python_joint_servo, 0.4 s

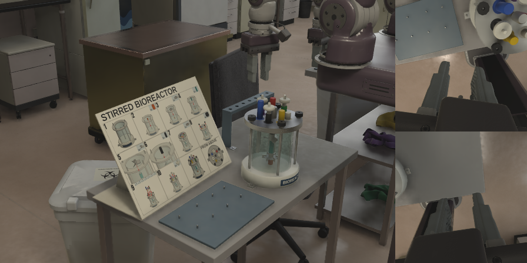R joints 17 20 35 110 0 15 -17, 356 -276 313, 0 0 -100, 1 -100 0, 30. L joints -8 -14 61 104 1 28 -16, 320 150 370, 0 -1 -100, -39 -92 0, 30. Torso joints 935. Base. Camera -426 1274 782, 60 -69 -40, -76 -65 0
right.servo_j([0.289, 0.350, 0.610, 1.918, 0.007, 0.265, -0.301])
right.gripper.move(0.030)
left.servo_j([-0.142, -0.252, 1.071, 1.822, 0.013, 0.494, -0.271])
left.gripper.move(0.030)
torso.move(0.935)
base.move(0.000, 0.000, 0.000)

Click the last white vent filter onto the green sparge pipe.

right.servo_j([0.288, 0.351, 0.610, 1.918, 0.005, 0.264, -0.298])
left.servo_j([-0.137, -0.251, 1.070, 1.822, 0.006, 0.496, -0.262])
